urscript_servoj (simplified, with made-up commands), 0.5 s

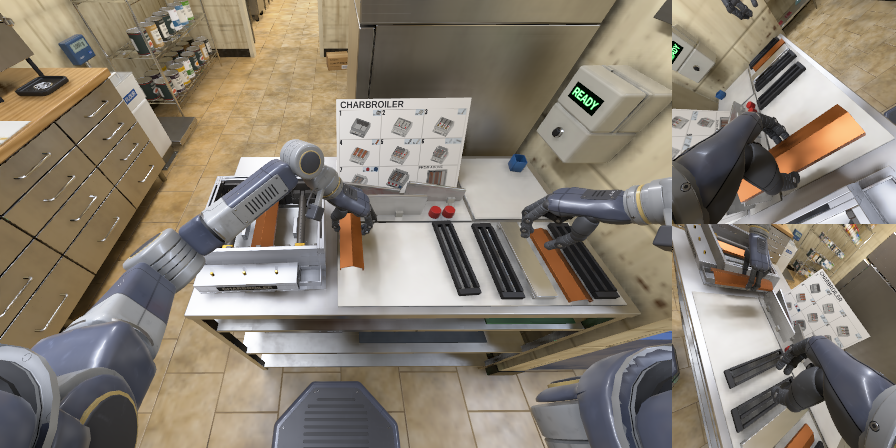R joints 84 58 -48 98 84 -102 -37, 395 -402 237, 0 0 -100, 77 64 0, 26, tips 15 27 125, 24 68 126, 6 67 126, -10 40 66, -21 39 60. L joints 15 61 -64 75 74 -76 -41, 499 -39 127, 3 5 -100, -2 100 5, 51, tips 14 -14 124, 24 -79 126, 6 -80 125, -10 -42 56, -22 -42 51. Torso joints 673. Base. Head 0 52. Camera 109 -1 647, 61 0 -79, 0 -100 0
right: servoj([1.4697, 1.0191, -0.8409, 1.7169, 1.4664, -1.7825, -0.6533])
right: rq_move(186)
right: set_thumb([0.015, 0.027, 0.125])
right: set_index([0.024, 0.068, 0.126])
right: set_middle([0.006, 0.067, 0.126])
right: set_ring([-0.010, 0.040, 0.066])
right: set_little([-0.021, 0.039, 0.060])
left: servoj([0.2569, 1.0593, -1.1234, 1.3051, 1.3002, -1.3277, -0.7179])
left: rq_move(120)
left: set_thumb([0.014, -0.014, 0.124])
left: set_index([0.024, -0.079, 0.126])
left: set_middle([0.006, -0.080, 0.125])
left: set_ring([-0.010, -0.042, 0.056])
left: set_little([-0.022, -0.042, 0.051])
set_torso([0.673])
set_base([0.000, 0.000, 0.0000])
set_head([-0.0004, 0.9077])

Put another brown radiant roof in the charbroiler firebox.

right: servoj([1.4705, 1.0186, -0.8411, 1.7149, 1.4660, -1.7824, -0.6561])
right: rq_move(185)
right: set_thumb([0.015, 0.026, 0.124])
right: set_index([0.024, 0.067, 0.125])
right: set_ring([-0.010, 0.040, 0.065])
left: servoj([0.5246, 1.1652, -1.0650, 1.3642, 1.3917, -1.5410, -0.8749])
left: rq_move(160)
left: set_thumb([0.016, -0.035, 0.120])
left: set_index([0.023, -0.067, 0.124])
left: set_middle([0.006, -0.072, 0.124])
left: set_ring([-0.011, -0.042, 0.057])
left: set_little([-0.021, -0.041, 0.052])
set_base([0.000, 0.000, 0.0002])
